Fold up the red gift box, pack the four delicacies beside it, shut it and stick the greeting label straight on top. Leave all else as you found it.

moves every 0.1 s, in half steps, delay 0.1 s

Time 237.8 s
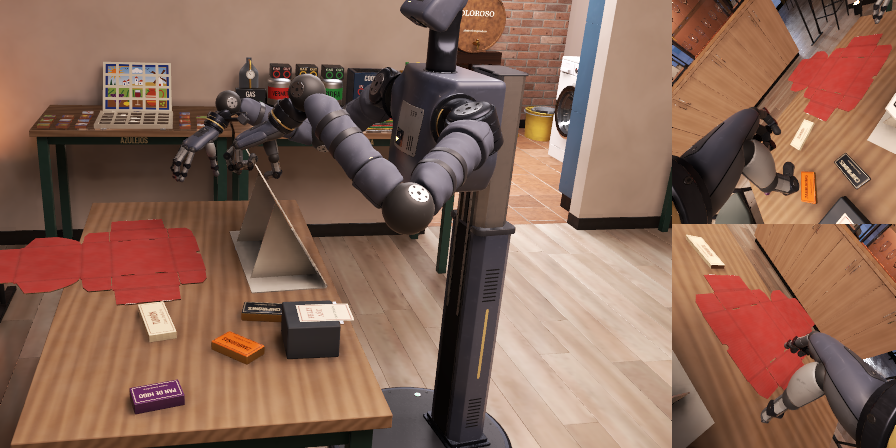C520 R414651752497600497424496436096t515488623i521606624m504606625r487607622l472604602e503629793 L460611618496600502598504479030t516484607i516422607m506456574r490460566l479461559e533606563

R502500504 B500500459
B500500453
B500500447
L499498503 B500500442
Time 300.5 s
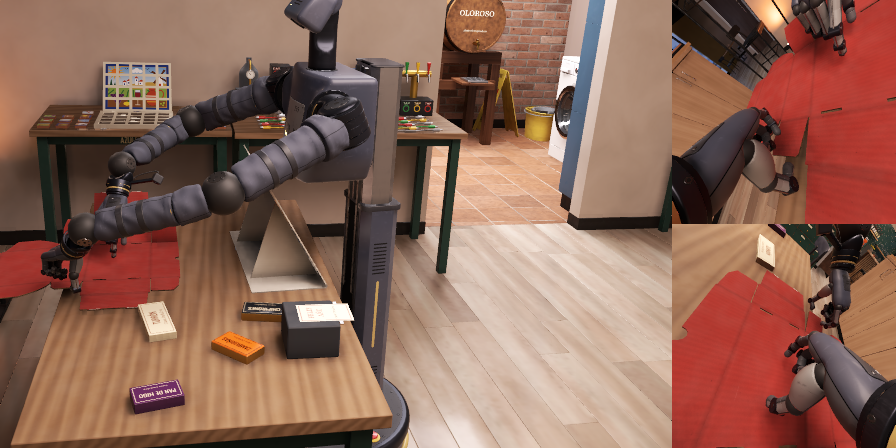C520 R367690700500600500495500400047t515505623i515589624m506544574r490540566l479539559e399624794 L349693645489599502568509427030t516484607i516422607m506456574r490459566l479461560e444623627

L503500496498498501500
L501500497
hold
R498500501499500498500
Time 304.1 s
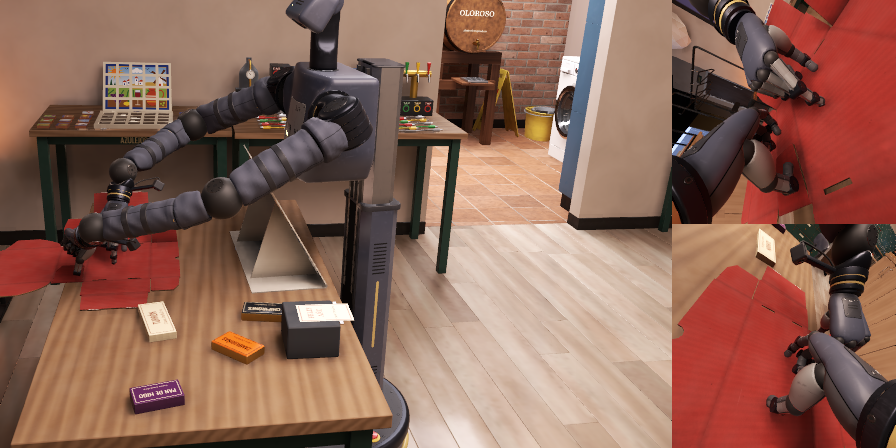C520 R367693700500600500494500400046t514505623i515589624m506544574r490540566l479539559e400626792 L345693679457589514522526406030t516484607i516422608m506456574r490459566l479461560e442632640

Rt499502500
hold
Ri500505500
Lt501500500
hold
Ri501506500
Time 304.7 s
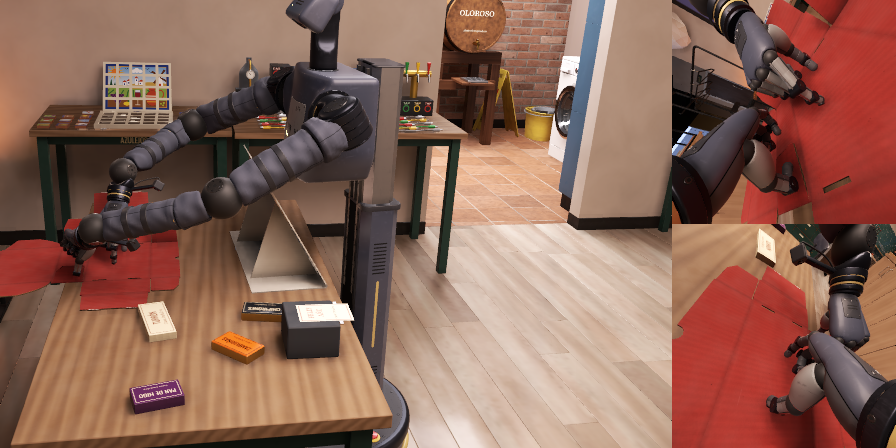C520 R367693699500600500494500400046t514505623i515589624m506544574r490540566l479539559e400626792 L345693678456589514522526406030t516484607i516422608m506456574r490459566l479461560e442632640

hold
Rt499502501
Rt499501501
hold
Lt500501500
Ri500504500
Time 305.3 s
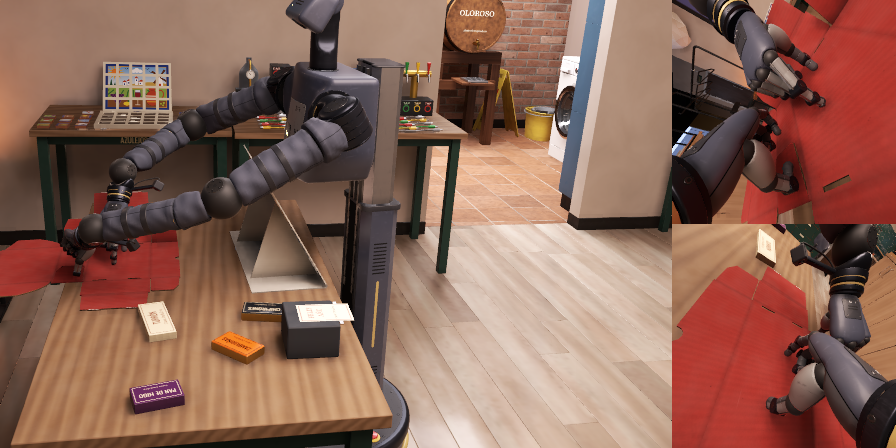C520 R367693699500600500494500400049t514503624i515591624m506544574r490540566l479539559e400626792 L345693678456589514522526406030t516484607i516422608m506456574r490459566l479461560e442632640

Rt500503500
Rt500504500i500503500 L495506498
L493510499
Ri500502500
hold
Ri500501500
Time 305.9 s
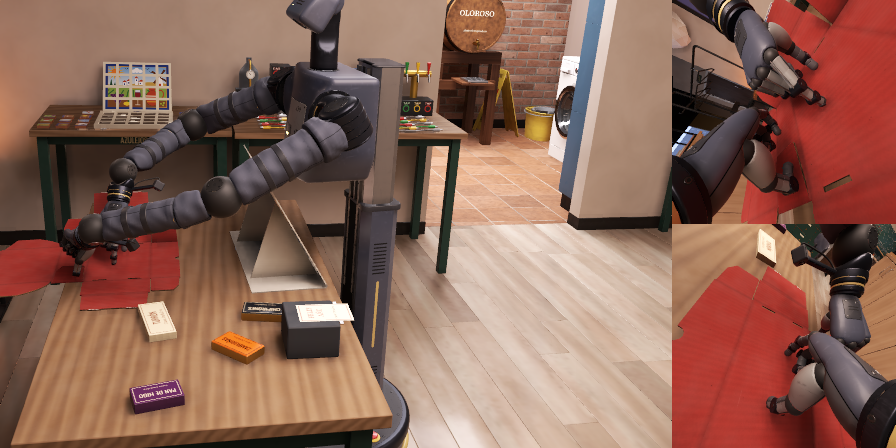C520 R367693699500600500494500400049t514504623i515592624m506544574r490540566l479539559e400626792 L345693678457589514522526406030t516484607i516422608m506456574r490459566l479461560e441632641

hold
Ri500500501 L496504497
Ri500499500 L499484485508504502500
Rt500504501 L503460471514506504500e510490460
L506454456511504503500
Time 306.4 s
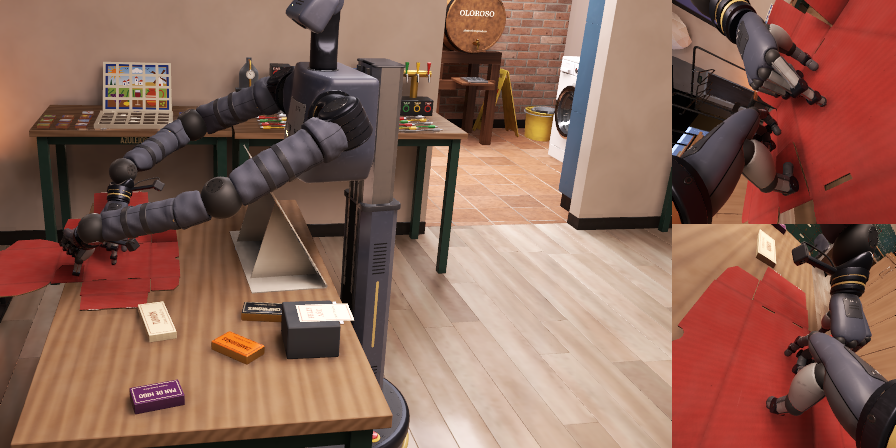C520 R367693699500600500494500400049t514504623i515591624m506544574r490540566l479539559e400626792 L345690676456588518520529406030t516484607i516422608m506456574r490459566l479461560e443631637

Ri500499500 L508460448
Ri500499500 L512470446496500497500
Rt500506500 L517480448489498492500
L539494463487500484500
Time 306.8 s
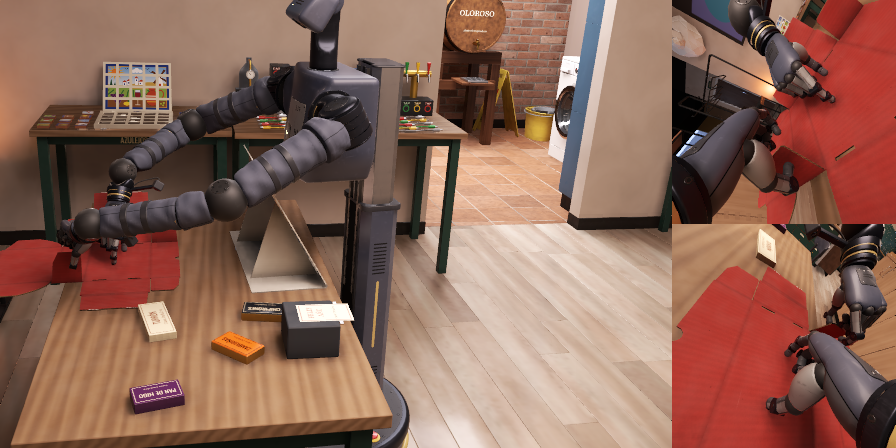C520 R367693699500600500494500400050t514503624i515590624m506544574r490540566l479539559e400626791 L348682665456588518519529406030t516484607i516422608m506456574r490459566l479461560e447628625

Rt500507501 L561506478488504477500
Ri500498501 L581518490492506473500e536482444
Rt501507501 L593526495494506472500e540484444
L599530494495504473500e547490448
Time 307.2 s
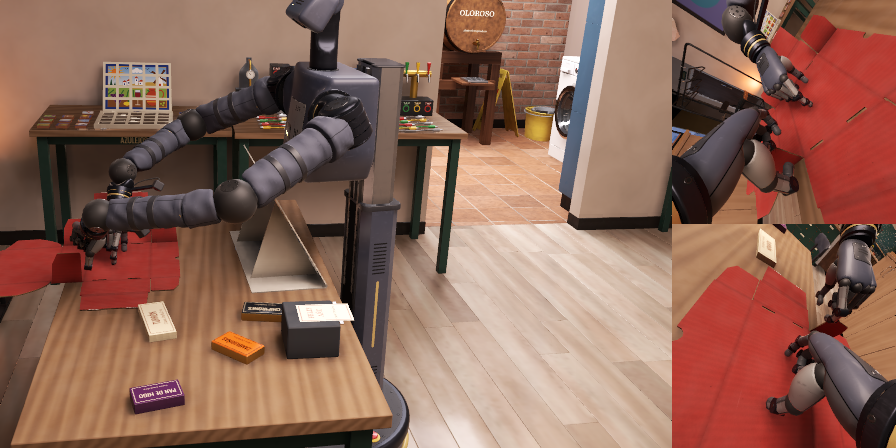C520 R367693699500600500494500400049t514503624i515590624m506544574r490540566l479539559e400626792 L365683661472595512521518404030t516484607i516422608m506456574r490459566l479461560e455624613

Rt501508500i500498500 L599532490496502475500e551496452
Rt501508500i500497500 L600534487497502477500e553496455
Rt501509500 L600534487498502479500e552494458
L600530487499504480500
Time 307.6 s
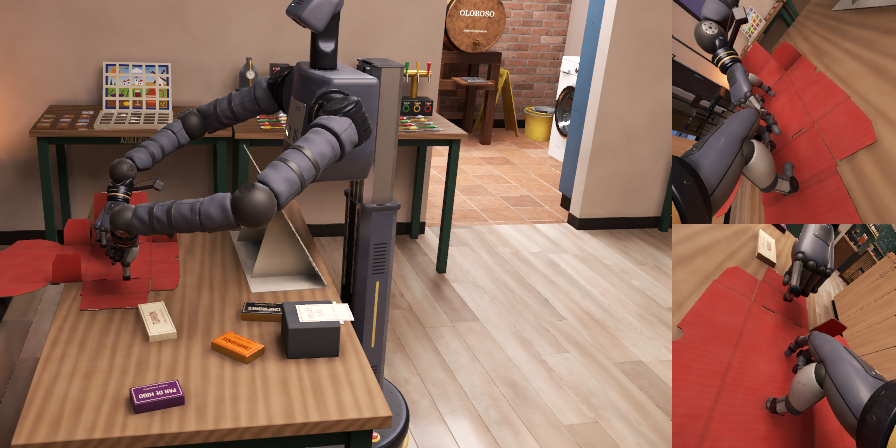C520 R367693699500600500494500400049t514503624i515591624m506544574r490540566l479539559e400626792 L388690658488599508522511403030t516484607i516422608m506456574r490459566l479461560e467623602

Ri500496501 L593526491498504483500
Rt501510501 L556518495499502489500
hold
Rt501510500i500495500 L496504500
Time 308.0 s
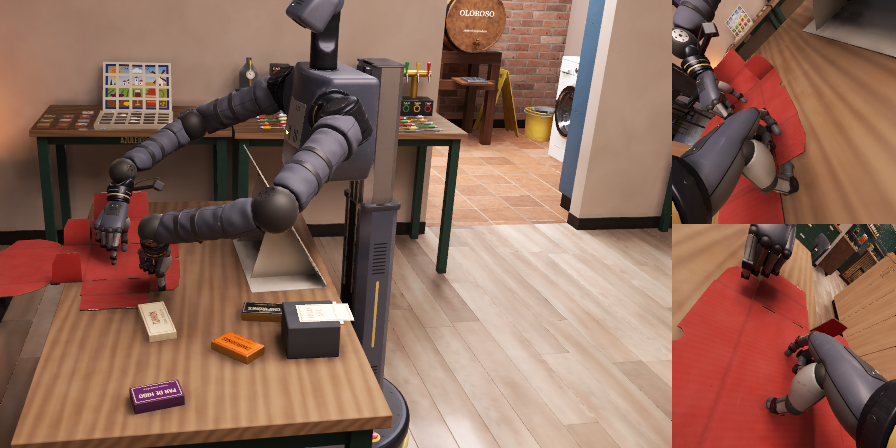C520 R367693699500600500494500400049t513503624i515591624m506544574r490540566l479539559e400626792 L405694657498600507521507403030t516484607i516422608m506456574r490459566l479461560e475622598

Ri501495500
Rt501511500
hold
Ri500494501 L495500498
Rt501511500i500493501
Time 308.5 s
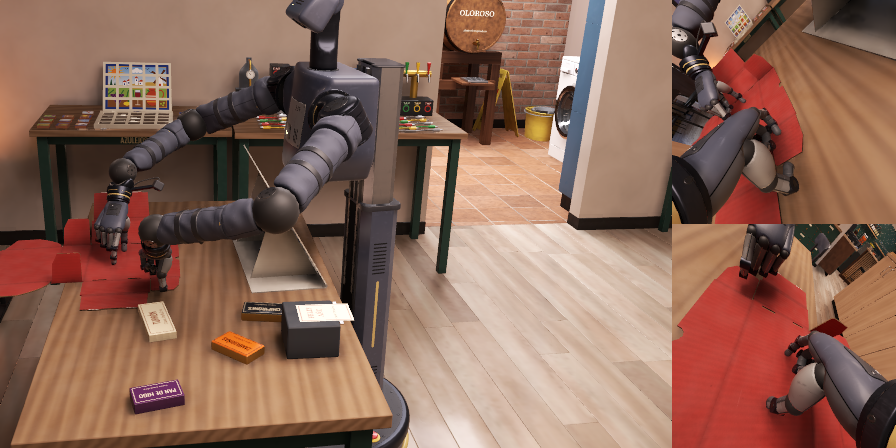C520 R367693699500600500494500400049t514504624i515591624m506544574r490540566l479539559e400626792 L405694657498600507521508402030t516484607i516422608m506456574r490459566l479461560e474622598

hold
hold
Ri500492501 L496510500
L496520502
